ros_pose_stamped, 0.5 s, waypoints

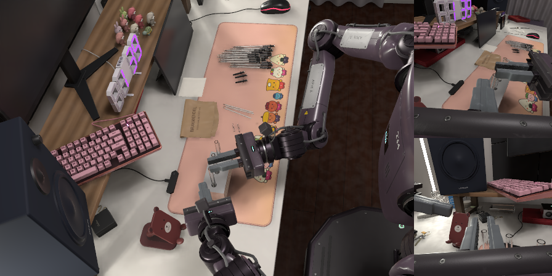R 531 13 917, 90 43 0, 43 -90 0, 14. L 536 93 935, 41 -85 -34, -90 -43 0, 0. Base. Camera 309 517 1837, 23 -52 -82, -97 -22 -13
right_pose: {position: {x: 0.5312, y: 0.0135, z: 0.9166}, orientation: {x: -0.691, y: -0.155, z: -0.689, w: 0.155}}
right_gripper: {position: 0.0136}
left_pose: {position: {x: 0.5364, y: 0.0926, z: 0.9346}, orientation: {x: 0.693, y: -0.436, z: 0.485, w: 0.306}}
left_gripper: {position: 0.0000}
base: {forward: 0.0000, left: 0.0000, turn_left: 0.000}

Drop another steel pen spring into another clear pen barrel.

right_pose: {position: {x: 0.5100, y: -0.0022, z: 0.9256}, orientation: {x: -0.742, y: -0.262, z: -0.613, w: 0.070}}
left_pose: {position: {x: 0.5363, y: 0.0925, z: 0.9347}, orientation: {x: 0.693, y: -0.437, z: 0.485, w: 0.306}}
base: {forward: -0.0001, left: 0.0003, turn_left: 0.000}
